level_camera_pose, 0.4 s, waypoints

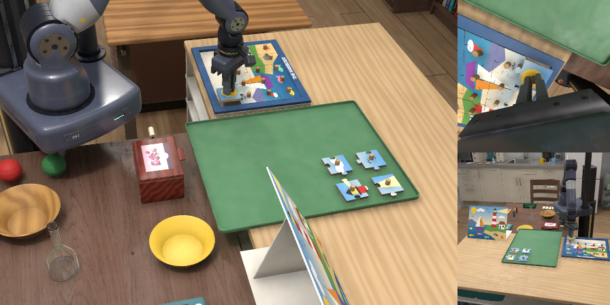R 33 959 1353, 0 100 0, -59 0 -81, 11. Base. Camera 1011, 2 66 75, 100 -3 0
R508740588500600500441500419011 B500500500

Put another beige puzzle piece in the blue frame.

R508743588500600500441500419000
